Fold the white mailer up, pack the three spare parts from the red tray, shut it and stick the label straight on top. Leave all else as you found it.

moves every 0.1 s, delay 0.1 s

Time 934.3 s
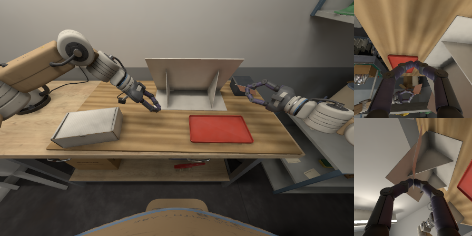C548 R575573352450519585463584460000t500494645i500506646e641550246 L480590343559580510483500599000t500509645i500495646e401539297 E500548

R470500475499480501500
R468500478499481501500
R465500481499481502500
R462500483499481502500t500508497i500487494
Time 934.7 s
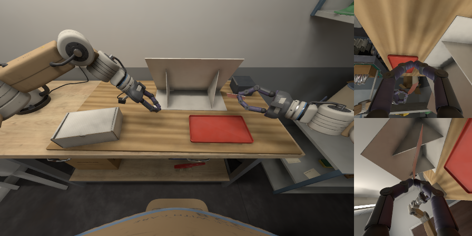C548 R560574341426519565476582449000t500494645i500506646e640551248 L480590343559580510483500599000t500509645i500495646e401539298 E500548

R461499485499481501500t500507497i500488495
R459499488500481501500t500503498i500493497
R456499490500481502500
R454499492499481502500t500504498
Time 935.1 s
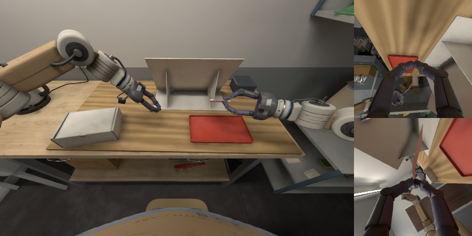C548 R545574335412518545488582444000t500494646i500506647e637556255 L480590343559580510483500599000t500509645i500495646e401539297 E500548

R453499494499481502500e475510541
R451500495500481502500
R453499498500483501500
R456498499500485501500
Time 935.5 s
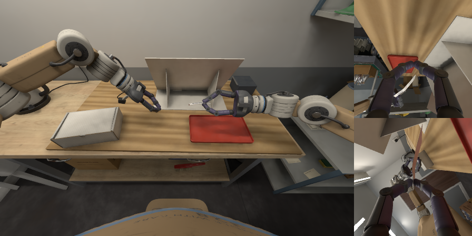C548 R525574332403514518501581441000t500493646i500506646e627561271 L480590343559580510483500599000t500509645i500495646e401539297 E500548

R471499499500491501500i500494497
R486499498500496501500
R496499498500498500500
hold
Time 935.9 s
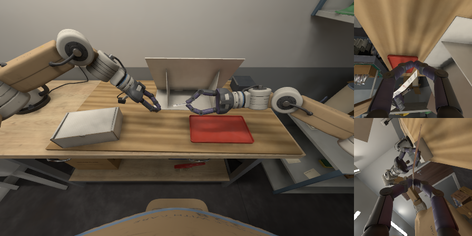C548 R512574331401513502509581442000t500493646i500506646e617562282 L480590342559580510483500599000t500509645i500495646e401539297 E500548

hold
hold
hold
hold
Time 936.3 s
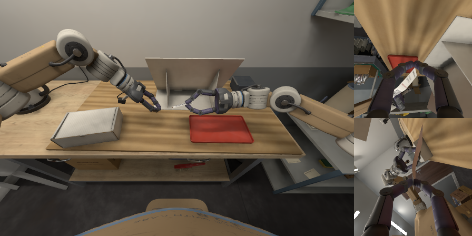C548 R512575332401513502510581442000t500493646i500506646e616562283 L480590342559580510483500599000t500509645i500495646e401539297 E500548

hold
hold
B500502500
B500509500
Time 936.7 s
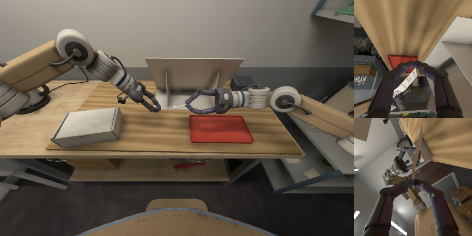C548 R512574332401513502509581442000t500493646i500506646e616562283 L480590342559580510483500599000t500509645i500495646e401539297 E500548

B500519500
R496498499 B500529500
B500538499
B500546499
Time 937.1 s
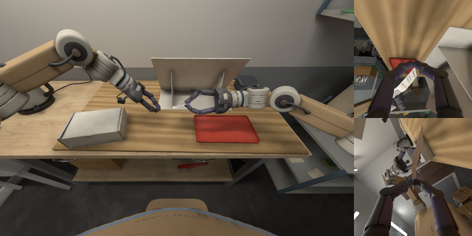C548 R511574332401513502510581442000t500493646i500506646e615562283 L479590342559580510483500599000t500509645i500495646e400539297 E500548

B499553500
R501499499 B499560500
B500563500
B500567500
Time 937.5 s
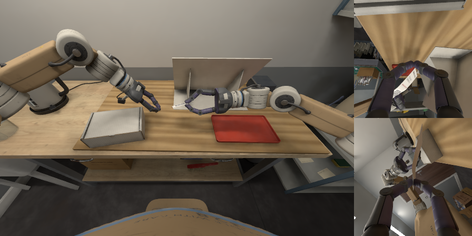C548 R511574332401513502510581442000t500493646i500506646e619562283 L480590342559580510483500599000t500509645i500495646e404539297 E500548

B499569499
B499568499
B500569500
B500566500
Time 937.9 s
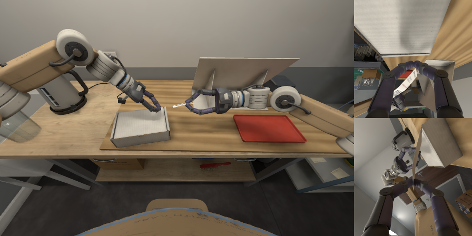C548 R512574332401513502509581442000t500493646i500506646e616562283 L480589342559580510483500599000t500509645i500495646e401539297 E500548

B499559500
B499554500
B500547500
B500541499
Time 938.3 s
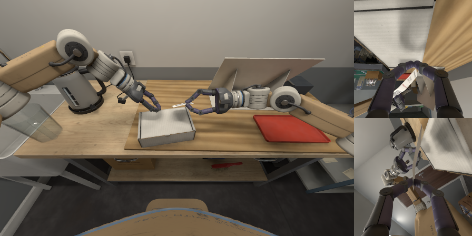C548 R512574332401513502510581442000t500493646i500506646e617562283 L480590342559580510483500599000t500509645i500495646e402539297 E500548

B500530499
B500520500
B500511500
hold
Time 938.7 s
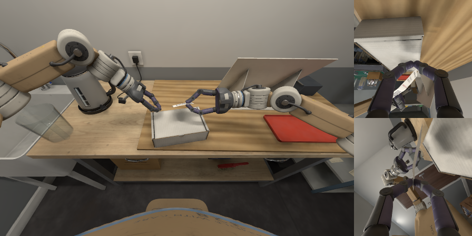C548 R512574332401513502510581442000t500493646i500506646e618562282 L481590342559580510483500599000t500509645i500495646e403539297 E500548

hold
hold
hold
hold
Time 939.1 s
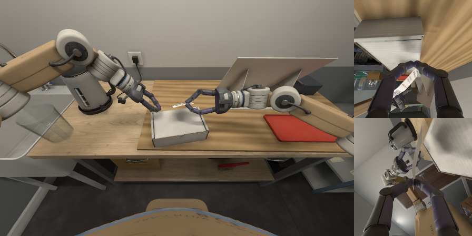C548 R512574332401513502509581442000t500493646i500506646e616562283 L480590342559580510483500599000t500509645i500495646e401539297 E500548

R497499497500499500500 L503498498500499500500
R495499496500498500500 L507497497500498500500
R495499497 L506498497
L502498498
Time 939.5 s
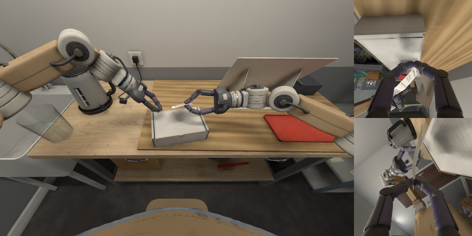C548 R510575331401513500511581442000t500493646i500506646e615562283 L482589342559580511482500598000t500509645i500495646e402539298 E500548

L500498498
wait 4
R499498498
hold
R499499498
hold
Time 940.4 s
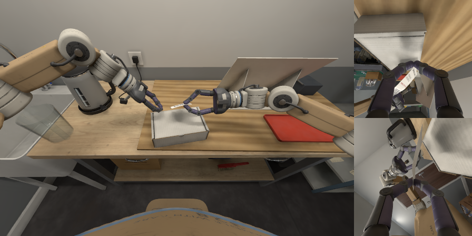C548 R510574331401513500511581442000t500493646i500506646e615562283 L482589342559580511482500598000t500509645i500495646e402539298 E500548

hold
hold
R500511500
R500522501501499500500 L501499499
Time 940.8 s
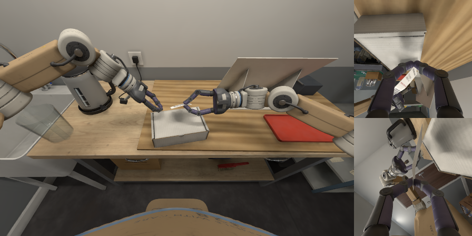C548 R510575331401513500510581442000t500493646i500506646e615563283 L482589342559580511482500598000t500509645i500495646e402539298 E500548

R500520500 L509500500
R500514498500500499500 L516500502
R500510495 L520500502
R501510493 L521500502
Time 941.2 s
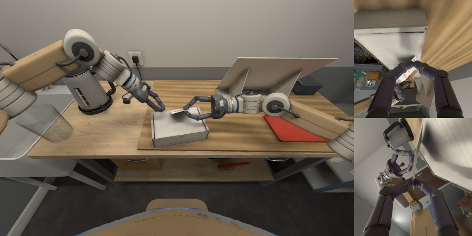C548 R510583331401513499511581442000t500493646i500506646e614565283 L487590343559580511482500598000t500509645i500495646e407539299 E500548

R501511492 L521500502501499499500
R501511493 L519500503
R500510493 L519500503
R500509493 L518499502
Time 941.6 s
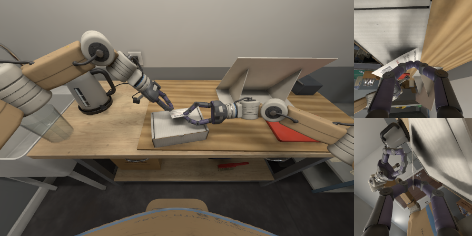C548 R510589328401514500511581442000t500493646i500506646e615568281 L496590345559580512481500598000t500509645i500495646e415539302 E500548

R500505495 L511499501
hold
R499499499
hold
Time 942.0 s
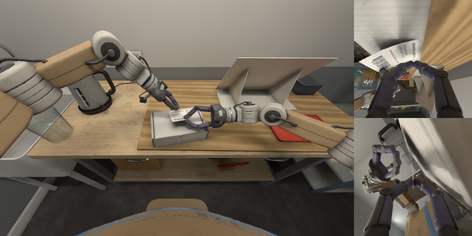C548 R511591327401514500511581442000t500493646i500506646e615569281 L500590346559580512481500598000t500509645i500495646e417539302 E500548

L499499498
hold
L500502498
L499507497
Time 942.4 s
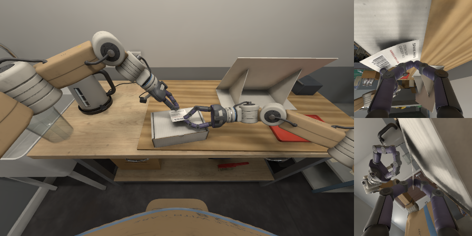C548 R511591327401514500511581442000t500493646i500506646e615568281 L500590346559580512481500598000t500509645i500495646e417539302 E500548

L499511496
L499512496
L500511496
L500509497
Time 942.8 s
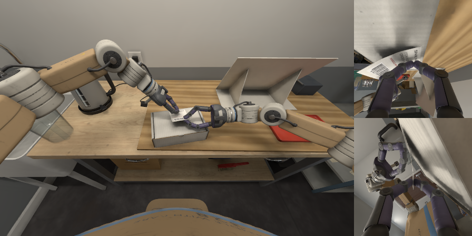C548 R511591327401514499511581442000t500493646i500506646e615568281 L500596345559580512481500598000t500509645i500495646e417542302 E500548

L499507498
L499506498
L499507498t500488495i500518491
Rt500505498i500492497 Lt500479489i500531480
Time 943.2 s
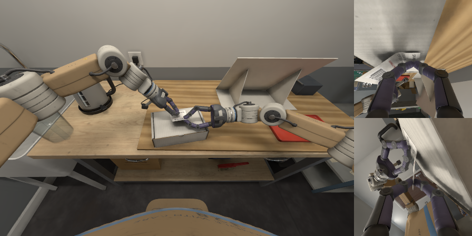C548 R511591328401514500511581442000t500493646i500506646e615569281 L500598345560579512481499598000t500508644i500495646e416544302 E500548

R500499499498500500500t500507497i500490496 L499505497t500474485i500537473
R500500499495500499500t500505498i500492497 L499502497
R499501499493500499500t500504498i500493497 L499499496
R499501499492500498500 L499496496t500475485
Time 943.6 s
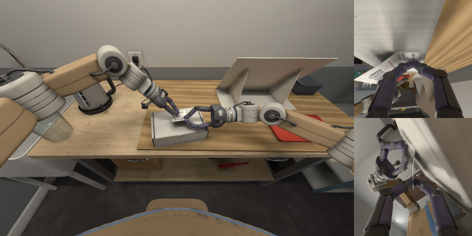C548 R511591327401514499512578438000t500493646i500506646e615569281 L500598345560579513481499598000t500506644i500497645e416544302 E500548

R499501499492500498500 L499494497t500475485i500537473
R499501500491500498500 L499492498t500475485
R499501500491500498500t500506498i500492497 L500492496
R499501499492500498500t500507497i500490495 L501494492
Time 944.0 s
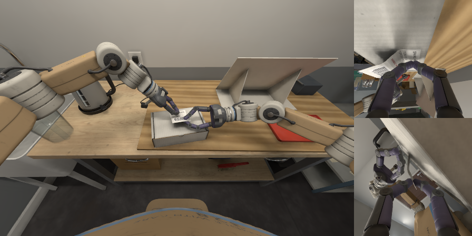C548 R511592327401516497514569429000t500493646i500507647e614568282 L500596344559580512481500598000t500506644i500496646e416543302 E500548

R499502499492500498500t500508496i500488494 L501496489
R499502500491500498500t500509496i500486493 L501497486
R498501499491500498500t500507497i500488495 L501497485
R499500498492500498500t500504499i500493498 L501498484t500481489i500531479
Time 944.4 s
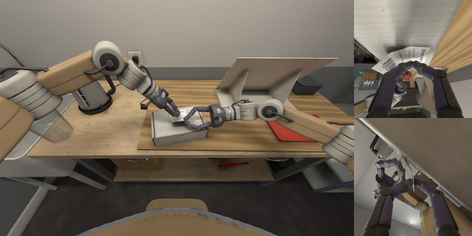C548 R511594328402518494516559421000t500493645i500506646e613568283 L501594340559580512481499598000t500506644i500496646e415543302 E500548

R499500498494500499500 L501500488t500487493i500523487
L501504493t500494497i500513493
R499499499i500493497 L500507496t500501500i500503499
L500507497t500501500i500502499
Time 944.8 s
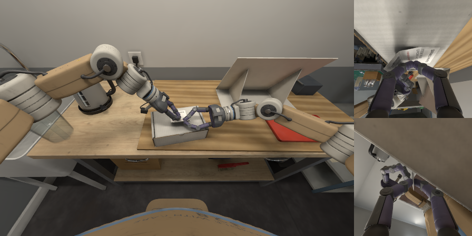C548 R511594327402519493516553417000t500493646i500506647e612568284 L502596336559580512481500598000t500508645i500496646e413545301 E500548

L499507498i500502499
L499508498t500499499
Rt500505498i500492496 L499508498
Rt500506497i500490495 L498507498i500501500
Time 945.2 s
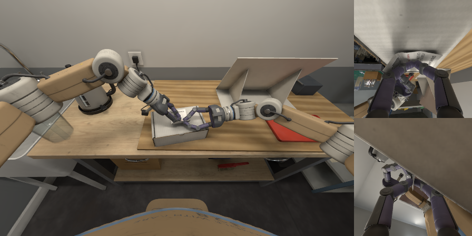C548 R511595328402519493516553417000t500493646i500506647e612568284 L502598335560579512481499598000t500510645i500496645e413547301 E500548

Rt500507496i500489494 Lt500493497i500508497
Rt500508496i500487493 Lt500483491i500522487
Rt500509496i500485493 Lt500474485i500534476
Rt500509496i500483492 Lt500475485i500535474
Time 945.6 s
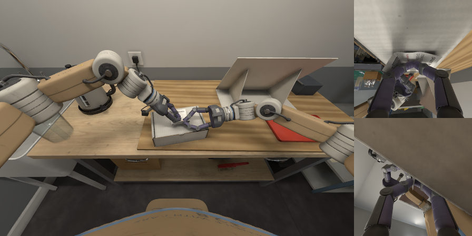C548 R510595328402519493516553417000t500494645i500506647e611568284 L502598335560579512481499598000t500507643i500497644e413547301 E500548

Lt500475486
Rt500505498i500491496 Li500535475
R500495498t500500499i500501500 Lt500502503i500498503
R500495497t500498500i500502500 Lt500501502
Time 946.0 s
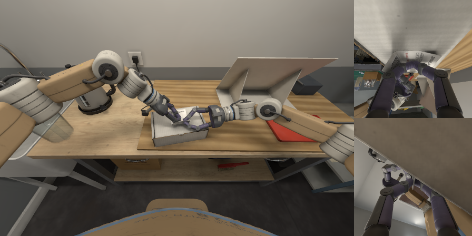C548 R511595328402519493516553417000t500494646i500507647e612568284 L502598335560579513481499598000t500507644i500496645e413547301 E500548

Rt500495500i500504500 Lt500500502i500499502
R500496497t500490500i500509499 Lt500497501i500500501
R500496495t500492500i500510499 Lt500498499i500505498
R501497493i500510499 Lt500487493i500522488
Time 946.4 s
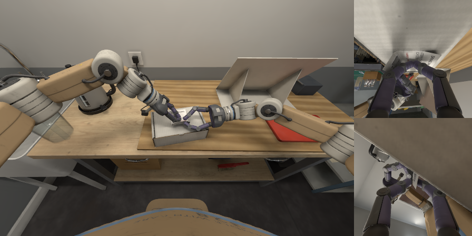C548 R511594328402519494516553417008t500487645i500511647e612568284 L502598336560579513481499598000t500507646i500495646e413547301 E500548

R502498492i500509500 Lt500478486i500535476
R502499494i500503501 Lt500474484i500538472
R500499495i500498501
R500499496
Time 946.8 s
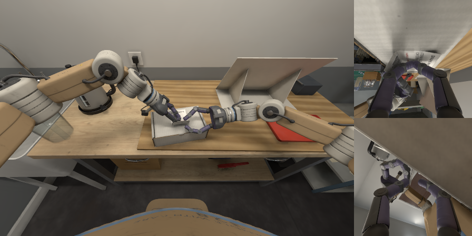C548 R511594325402519493516553417018t500484646i500518647e613568282 L502598336560579513481499598000t500506645i500497646e413547301 E500548

R500499495t500500501
R500498494
R500498494
R500497493
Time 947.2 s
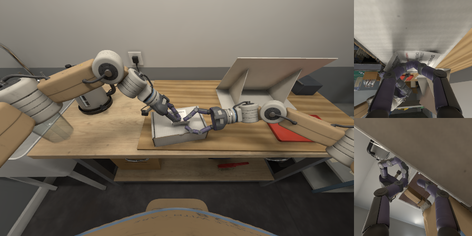C548 R511594324402519493516553417018t500482647i500516647e614568282 L502598336560579513481499598000t500506645i500497646e413547301 E500548

R501493491t500503499
R501492492
Rt500501499
hold
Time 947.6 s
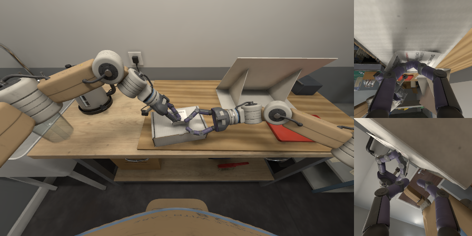C548 R512592321402519493516553417016t500484646i500516647e616568280 L502598336560579513481499598000t500506644i500497646e413547301 E500548

Rt500499500
hold
R508496503t500488500i500511499 L499504497
R524491509t500483500i500517499 L499501497
R535487514i500515500 L499498497
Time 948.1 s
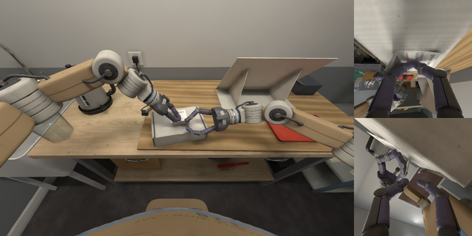C548 R513591322402519493516553417021t500481646i500518647e617568280 L502598336560579513481499598000t500506645i500497646e413547301 E500548

R539485515 L499494497
R538486515 L498491500
R538486515 L498491504
R537487515 L497492510
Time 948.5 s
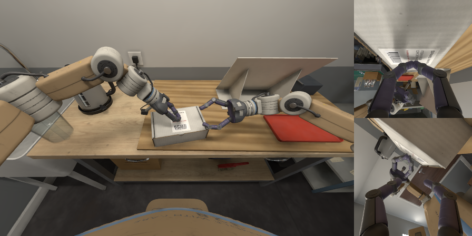C548 R529586328402519493516553417049t500467646i500532647e622561278 L502596335559580512481500598000t500506645i500496646e413545301 E500548

R538486515 L496493516500501500500
R529489511 L496496518
R513493505 L496500518
L496504513t500481489i500530480
